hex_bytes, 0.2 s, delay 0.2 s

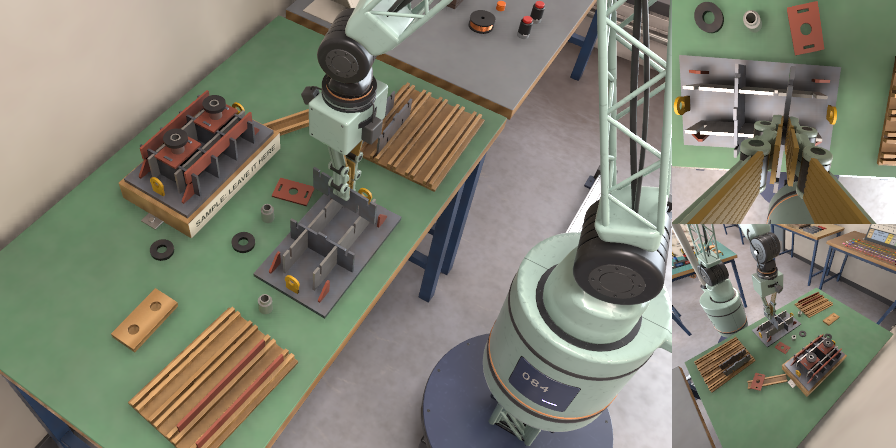R 50 1030 870, 1 100 2, 61 -2 80, 5. Base. Camera 2001, 3 80 60, 100 -3 0

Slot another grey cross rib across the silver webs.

8017EC80F7FA7FD7F3FFF800800800
